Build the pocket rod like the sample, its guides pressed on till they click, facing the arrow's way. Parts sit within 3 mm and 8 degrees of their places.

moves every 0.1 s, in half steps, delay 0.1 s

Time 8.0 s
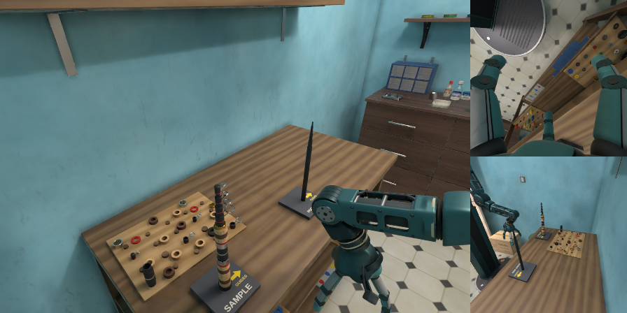C529 R561642345500600500419500559148t500416653i573542653m427542653e595557319

hold
R499492501504506507500t500506500i495497500m505497500
R496480504512518519500t500512500i490494500m510494500
R496474504514532525500t500511500i490494500m510494500
R497472503511546525500t500509500i491495500m509495500
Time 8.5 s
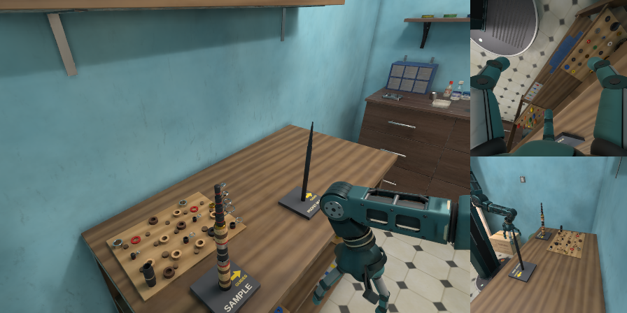C529 R560639346491599506426490566134t500425653i565538653m435538653e599558316

R497472503504556523500t500506500i491495500m509495500
R497474503500560521500t500505500i491495500m509495500
R499476501496562520500t500505500i491495500m509495500
R499476501493560517500t500507500i491495500m509495500
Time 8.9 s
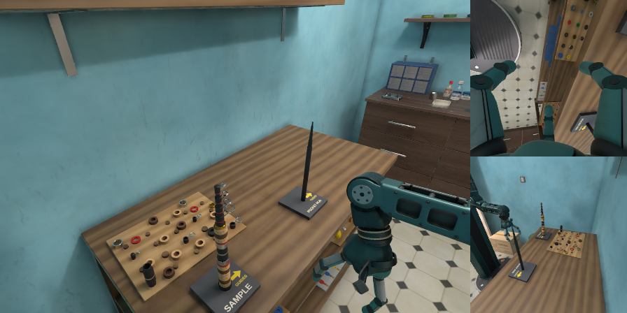C529 R559632347479596516468478592110t500434653i553531653m447531653e611559307

R499474501489560515500t500508500i491495500m509495500
R497474500486560515500t500508500i496498500m504498500
R499476501482558513500t500508500i496498500m504498500
R497476503479558513500t500508500
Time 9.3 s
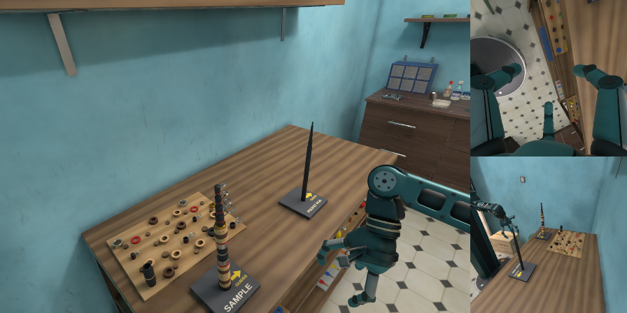C529 R558627347476596517508485598093t500442653i546527653m454527653e614559304

R497476503477558513500t500499499i495497499m505497499
R499476501474556513500t500508499i484491497m516491497
R500476503471554513500t500501500i499499500m501499500
R500478503470554511500t500512499i492495499m508495499
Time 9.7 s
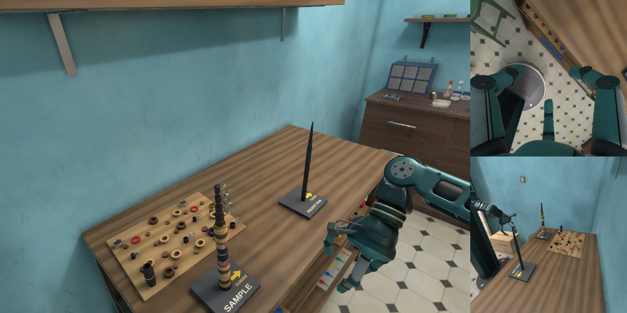C529 R558622347473596509550505587074t500449652i537521651m463521651e615559301

R497478503467552511500t500499500i508504501m492504501
R497478503465550512500
R500478503464550514500
R500480503461548513500
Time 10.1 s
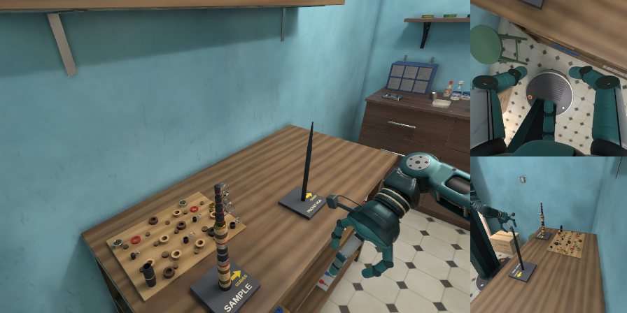C529 R557617347466594497577530557081t500450652i542524652m458524652e614559299

R499478501460546515500
R500476503460544515500
R499476501467536514500
R497476500481524512500
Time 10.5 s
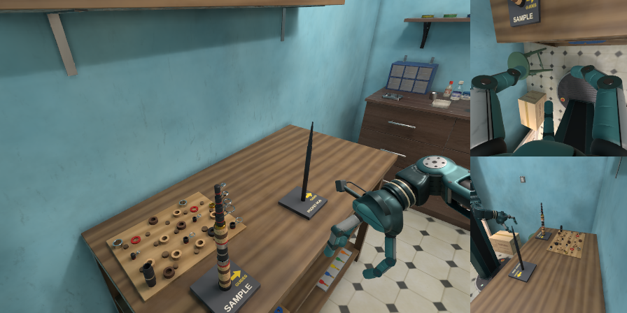C529 R557612348453586483585550516084t500449652i543525652m457525652e613559297

R499482499493512507500
R500492500
hold
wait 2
R490494507500500500500t500504500i497498500m503498500
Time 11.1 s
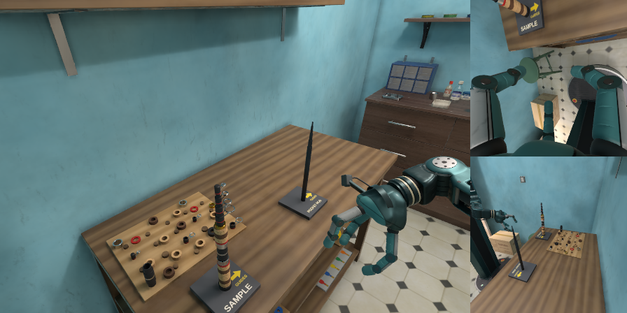C529 R556608347448583482584554506084t500449652i543525652m457525652e613558295

R478484514500504500500t500509500i492496500m508496500
R468474521500510500500t500512500i490494500m510494500
R460468528500518500500t500512500i490494500m510494500
R450460534500526500500t500504500i497498500m503498500
